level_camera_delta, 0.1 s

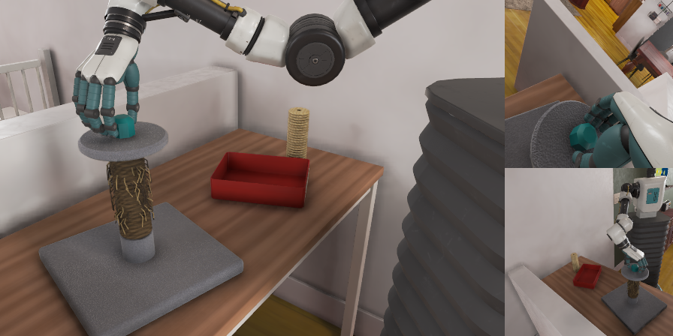R -213 238 654, 0 100 0, -30 0 -95, 46, tips 16 16 124, 21 78 125, 4 76 125, -12 75 122, -28 78 109. Base. Camera 536, 1 44 90, 100 -1 0

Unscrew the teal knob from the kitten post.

R501500500500554500502t500499500i500499500m500501500r500503500l500502500 B500500500
